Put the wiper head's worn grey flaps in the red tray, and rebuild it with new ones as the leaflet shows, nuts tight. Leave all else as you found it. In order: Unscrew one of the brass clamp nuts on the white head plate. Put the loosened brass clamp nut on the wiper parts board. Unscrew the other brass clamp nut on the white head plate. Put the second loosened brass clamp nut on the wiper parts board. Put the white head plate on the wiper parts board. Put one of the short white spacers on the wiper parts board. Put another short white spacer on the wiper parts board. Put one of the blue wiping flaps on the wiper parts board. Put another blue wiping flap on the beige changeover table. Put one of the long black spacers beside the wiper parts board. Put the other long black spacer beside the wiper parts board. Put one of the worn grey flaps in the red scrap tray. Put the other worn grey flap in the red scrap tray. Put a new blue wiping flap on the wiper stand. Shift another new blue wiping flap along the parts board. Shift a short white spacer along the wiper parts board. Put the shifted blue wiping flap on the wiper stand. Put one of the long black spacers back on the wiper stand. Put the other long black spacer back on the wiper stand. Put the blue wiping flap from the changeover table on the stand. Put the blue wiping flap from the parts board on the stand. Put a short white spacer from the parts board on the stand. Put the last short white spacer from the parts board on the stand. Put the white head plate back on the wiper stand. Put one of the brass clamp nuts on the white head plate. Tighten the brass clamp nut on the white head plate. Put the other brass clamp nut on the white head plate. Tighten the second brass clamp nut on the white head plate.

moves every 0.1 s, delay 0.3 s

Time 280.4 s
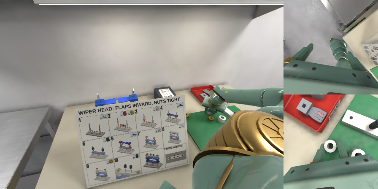C535 R608635396527587542584500446035e606550313 L379541234500600501566500575110e394502165 E451535

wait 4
R495490500500498500500
R488479502500494500500
R473473505500485500500
R457471507500476500500
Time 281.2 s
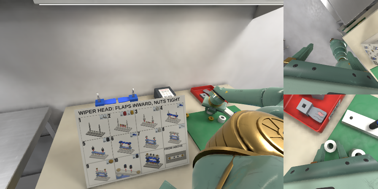C535 R608635396527587542584500446035e606550313 L379541234500600501566500575110e394502165 E451535

R447471508500471500500
R443471508500468500500e499495503
R441471507501467501500
R440472505501467501500
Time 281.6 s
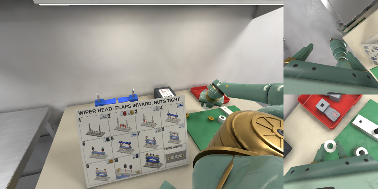C535 R597625398518587547594500465035e608546311 L379541234500600501566500575110e393502165 E451535

R440474503500466500500
R438473502500466501500
R439474499500466501500e488501518
R439474497500465500500
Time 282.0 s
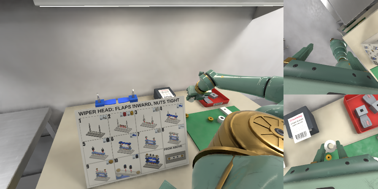C535 R568612402491586549598499519035e606544315 L378542234500600501566500575110e393503165 E451535

R439474496500465501500
R439474494500466501500
R440475493500466500500
R441476491500465500500
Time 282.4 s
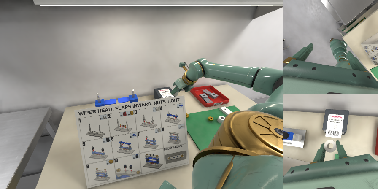C535 R545602402471587540580499560035e602543321 L378542234500600501566500575110e393503165 E451535

R441476489500465501500
R442477488500466501500
R445479487500467500500
R450482486500470500500
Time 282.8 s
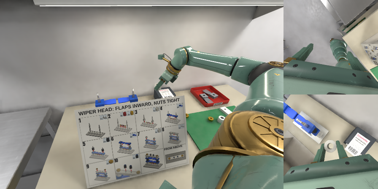C535 R519591399455587520539500592035e590542333 L378542234500600501566500575110e393503165 E451535

R461489489501477501500
R474495492501484501500
R488498496500492500500e487495505
hold
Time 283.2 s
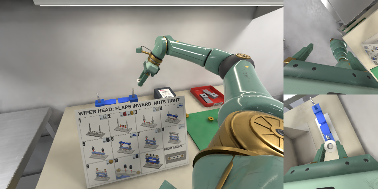C535 R495582394450587495491500600035e572540344 L378542234500600501566500575110e393503165 E451535

hold
hold
hold
R501507498
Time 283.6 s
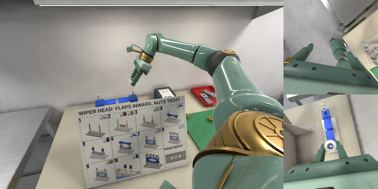C535 R488581392451587488477500597035e565538347 L378542234500600501566500575110e393503165 E451535

R501516496
R501522497
R501525499
R501527500
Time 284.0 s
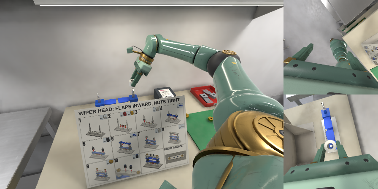C535 R488583391451587488477500597035e566539347 L379542234500600501566500575110e393503165 E451535

R500528500
R500522500
R501515499
R501508499
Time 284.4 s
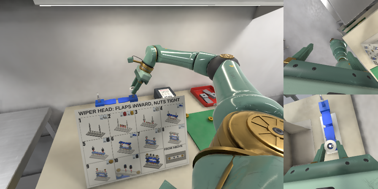C535 R488595391452587488477500597035e566542347 L379542234500600501566500575110e393503165 E451535

hold
hold
hold
R500500500500500500521
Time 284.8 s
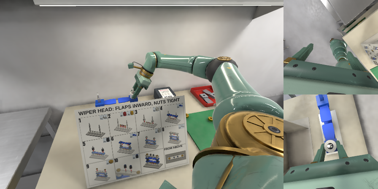C535 R488600391451587488477500597035e566544347 L378542234500600501566500575110e393503165 E451535

hold
R500500500
hold
hold
hold
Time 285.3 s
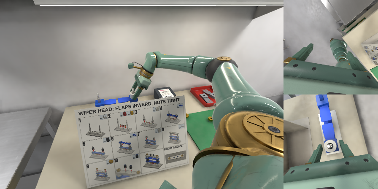C535 R488601391451587488477500597056e566544347 L378542234500600501566500575110e393503165 E451535

R500489500
R502478500
R510477504500501500500
R520483509500503500500
R535491516500505500500
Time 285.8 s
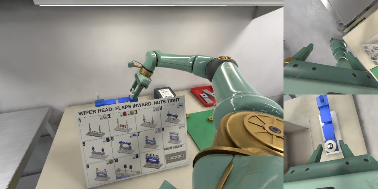C535 R488596391451587489477500597056e567543347 L379542234500600501566500575110e393503165 E451535

R547498520500507500500
R554503520500509500500
R557506518500509500500
R558509515500509500500
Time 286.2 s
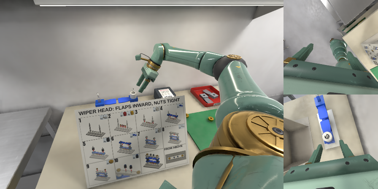C535 R500592396451587491482500598056e571542345 L379542234500600501566500575110e394503165 E451535

R558511512500510500500
R559512509500510500500
R559513506500510500500
R559514502500510499500
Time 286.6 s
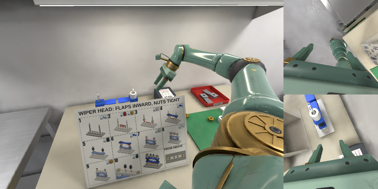C535 R524595403450586498496500600056e581542340 L378542234500600501566500575110e393503165 E451535

R559514498500509499500
R558515495500509500500e520502482
R557515491500510500500e520503481
R557516488500510500500e520503479
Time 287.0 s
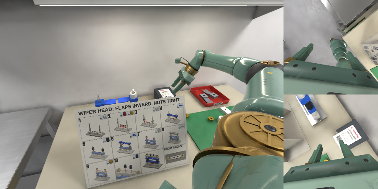C535 R550601405450587506511500599056e590542333 L378542234500600501566500575110e393503165 E451535

R556516484500510500500
R555516480500509500500
R554516478500509499500
R553516476500509499500
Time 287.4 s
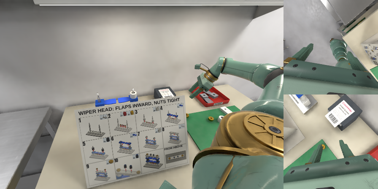C535 R575608400451586513526500597056e599543324 L379542234500600501566500575110e393503165 E451535

R551515473500509500500e515507476
R547515472500508500500e513509475
R542514472500507500500
R532511478499506500500
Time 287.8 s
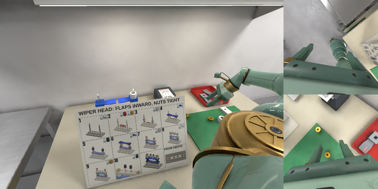C535 R598615390454587520539500592056e606543315 L378542234500600501566500575110e393503165 E451535

R521507485499504500500
R510503493500502499500
hold
hold
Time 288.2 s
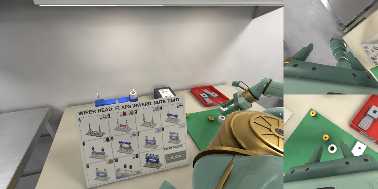C535 R614620379455586524548500588056e610546306 L379542234500600501566500575110e393503165 E451535

hold
R500500500
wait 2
R500508499
R500518499
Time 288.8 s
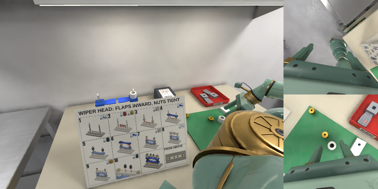C535 R616621378457587524549500587056e611546304 L379542234500600501566500575110e393503165 E451535

R500526500
R500528501
R500523501
R501516500
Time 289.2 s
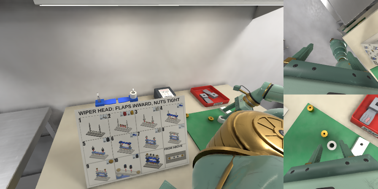C535 R616626378456587524549500587056e610549305 L379542234500600501566500575110e393503165 E451535

R501508499
hold
R500500499
R500500500500500500460
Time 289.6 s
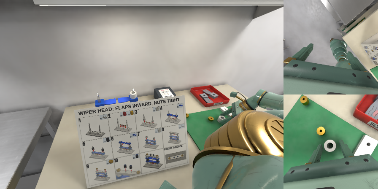C535 R616635378456587524549500587056e608556308 L379542234500600501566500575110e393503165 E451535

R500500500500500500460
R500500500500500500460
hold
hold
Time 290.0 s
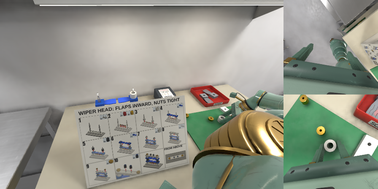C535 R616636378456587524549500587035e608556309 L379542234500600501566500575110e393503165 E451535

hold
R497490502
R491481506500499500500
R478477515500497500500
R465476524500495500500
R456477528500494500500e493491516
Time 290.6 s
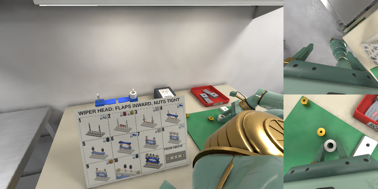C535 R615633379457587524549500587035e608555308 L379542234500600501566500575110e393503165 E451535

R452478529500494501500
R450479529500494501500
R448480527500493500500
R446480525500493500500
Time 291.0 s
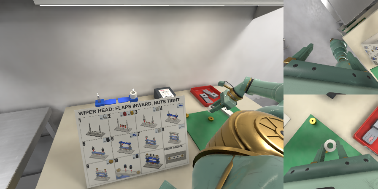C535 R600623389455587521542500591035e607549312 L379542234500600501566500575110e393503165 E451535

R446481522500494500500
R445481520501493501500
R444481517501493501500
R443481514500493500500
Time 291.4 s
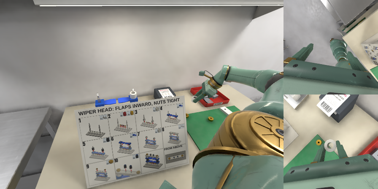C535 R577615401453587516533500594035e600545323 L378542234500600501566500575110e393503165 E451535

R442482512500493500500
R441482509500493500500
R441482505500492500500
R441482502501492500500
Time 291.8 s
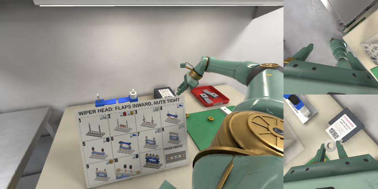C535 R549606410451587511521500598035e589543334 L378542234500600501566500575110e393503165 E451535

R441482499501493501500
R441483496500493501500e473492516
R441484492500493500500
R441483489500493500500
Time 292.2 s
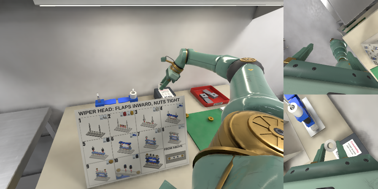C535 R526599411451587506511500599035e580542340 L378542234500600501566500575110e393503165 E451535

R443484486500492500500
R443484483500492500500
R443486480500493501500
R444486477500493501500
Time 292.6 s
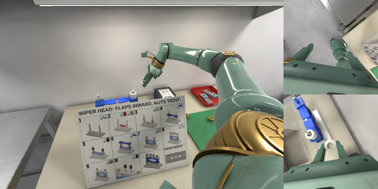C535 R497591407450587499499500600035e565538348 L379542234500600501566500575110e393503165 E451535

R445486475500493500500
R446487473500494500500
R447488471500494501500
R451490470500494501500e470491501
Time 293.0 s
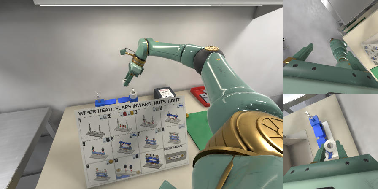C535 R475586399450587495489500599035e555537350 L379542234500600501566500575110e393503165 E451535

R456492471500494500500
R466495477500495500500
R477498484
R489500492500499501500
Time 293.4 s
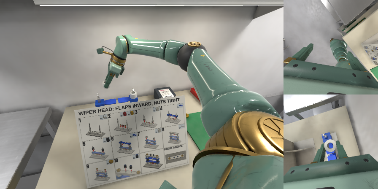C535 R450581386451587489479500598035e537532351 L379542234500600501566500575110e393503165 E451535

hold
hold
hold
hold
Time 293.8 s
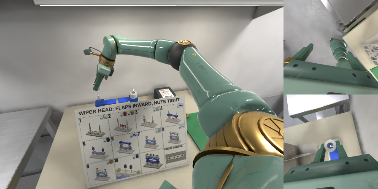C535 R444581382451586488477500597035e533532351 L379542234500600501566500575110e393503165 E451535

R502507498
R503515496
R502522497
R501525499
R501527500
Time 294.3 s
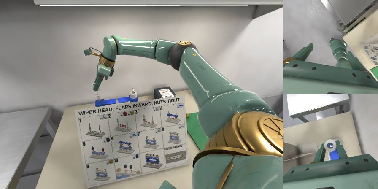C535 R444582381451586488477500597035e534533351 L379542234500600501566500575110e394503165 E451535

R500527500
R500522500
R501515500
R501508500
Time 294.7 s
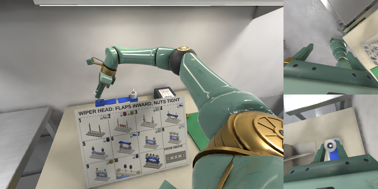C535 R445595381451586488476500597035e534539352 L379542234500600501566500575110e394503165 E451535

hold
hold
hold
R500501500500500499521
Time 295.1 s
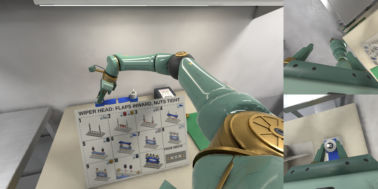C535 R445600381451586488476500597035e534541352 L379542234500600501566500575110e393503165 E451535

hold
hold
hold
hold
hold
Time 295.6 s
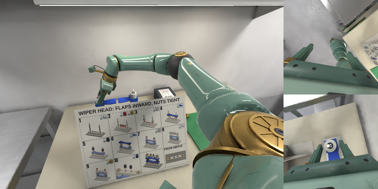C535 R445601381452587488476500597056e533541352 L379542234500600501566500575110e393503165 E451535

hold
R501488499
R503476501
R515469506500503500500
R529469512500506500500
R544472518500509500500
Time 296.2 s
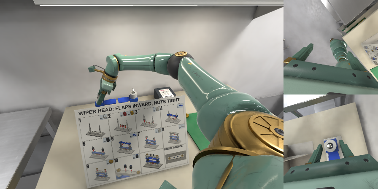C535 R445599381452587488476500597056e534540352 L379542234500600501566500575110e394503164 E451535

R553478521500512500500
R558486521500513500500
R560492520499513500500
R561498519499513500500
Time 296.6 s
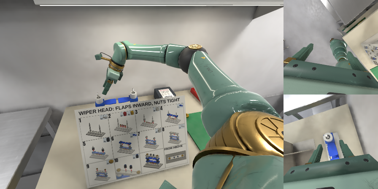C535 R459585387450587494487499599056e550535351 L379542234500600501566500575110e393503165 E451535

R562502518500513500504
R563505516500513499500
R562507513500513499500
R562509511500514500500
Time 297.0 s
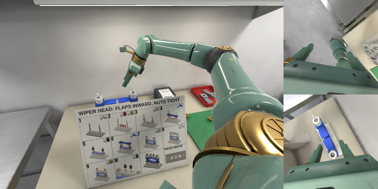C535 R485582395449586504507500600057e570537345 L379542234500600501566499575110e393503165 E451535

R563511510500514500500
R563513508500514499500
R563514506500514499500e528512474
R562514503500513500500e526513474
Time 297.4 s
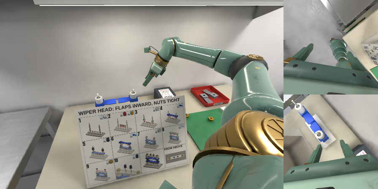C535 R509585400451586513525500597060e583540338 L379542234500600501566500575110e393503165 E451535

R562515501499513500500e524512473
R562516500500514500500e522510473
R562517498500514499500e519510474
R562518495500513499500e517511474
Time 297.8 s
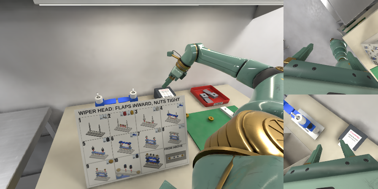C535 R540591402455586524547500588060e599547324 L379542234500600501566500575110e393503165 E451535

R561518494500513500500
R561518492500514500500
R561518490500514500500
R560518488500513500500e509511478
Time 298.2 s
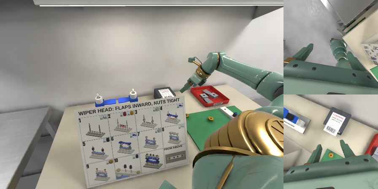C535 R564598401461586531562500579060e605551315 L378542234500600501566500575110e393503165 E451535

R560518487500513499500
R559519485500513499500
R559519483500513500500
R559518481500513500500e504509484
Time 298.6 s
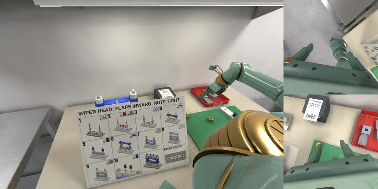C535 R593608396468586539578501563060e611556302 L378542234500600501566500575110e393503165 E451535

R559517480500513499500e502511485
R556516479500512499500e501509488
R550514479500511500500e500508491
R540511483500509500500e500504496
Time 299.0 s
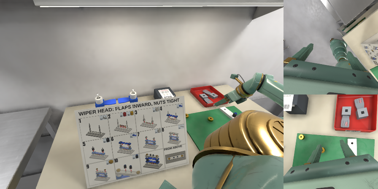C535 R616615389475586544587501549060e612558296 L378542234500600501566500575110e393503165 E451535

R527507489500506499500e500502499
R513503495500503499500
hold
hold
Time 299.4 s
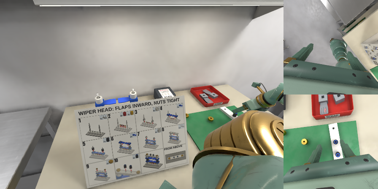C535 R639621380483586547594501533060e612561292 L378542234500600501566500575110e393503165 E451535

hold
hold
R501509500
R501518500
R501525501
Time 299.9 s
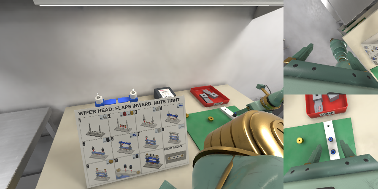C535 R641622379484587548595500531060e613561292 L378542234500600501566500575110e393503165 E451535

R500528500
R500524500
R500517500500501500500
R500508500
